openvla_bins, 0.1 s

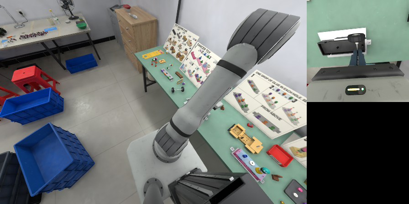R 396 48 766, 0 56 83, 49 72 -49, 3. Base. Camera 757, 0 -56 -83

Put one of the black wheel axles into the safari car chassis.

128 128 129 128 128 128 0 128 128 128
